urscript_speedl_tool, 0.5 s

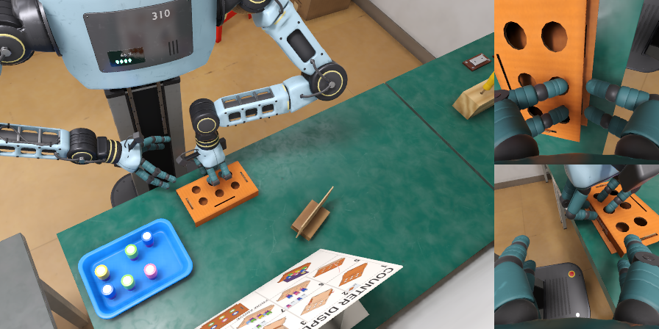R -144 922 581, 83 53 18, 21 0 -98, 112, tips 19 -65 132, 19 66 132, -19 65 132, -19 -65 132. L -14 960 561, 11 98 -19, -52 22 83, 18, tips 18 17 109, 19 -17 109, -19 -17 109, -19 17 109. Base. Camera 974, 7 84 53, 100 -9 0

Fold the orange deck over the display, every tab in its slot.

speedl(in_tool([0.000, 0.001, 0.000, 0.00, 0.00, 0.00]), a=5) # right
rq_move(0) # right
set_thumb([0.000, 0.000, 0.000]) # right
set_index([0.000, -0.002, -0.001]) # right
set_middle([0.000, 0.000, 0.000]) # right
set_ring([0.000, 0.000, 0.000]) # right
speedl(in_tool([0.002, -0.025, -0.095, 0.00, 0.00, 0.00]), a=5) # left
rq_move(212) # left
set_thumb([0.000, 0.000, 0.000]) # left
set_index([0.000, 0.003, -0.003]) # left
set_middle([0.000, 0.002, -0.005]) # left
set_ring([0.000, 0.000, 0.000]) # left
set_base([0.000, 0.000, 0.000])
